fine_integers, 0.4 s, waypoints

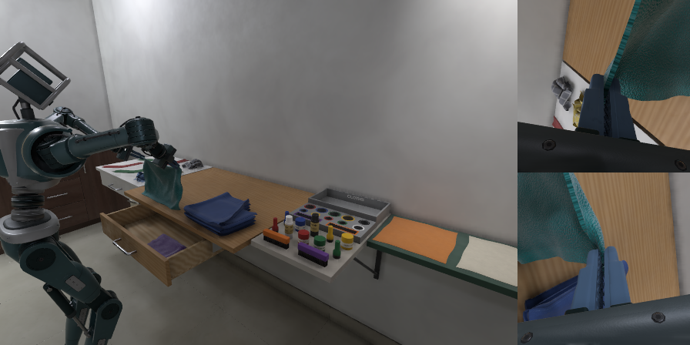R 523 -172 1055, 70 21 -68, 69 1 72, 4. L 519 182 1049, 84 -13 -53, -54 0 -84, 3. Base. Camera -166 -1341 1403, 71 64 -29, 67 -75 -1
52339,-17195,105548,17120,18918,9607,372,51895,18205,104863,-15875,16978,-10043,298,0,0,0

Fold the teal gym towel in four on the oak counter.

55355,-17188,103292,17229,19092,9549,0,54812,18264,102586,-15856,16989,-10045,443,-4,-24,-1
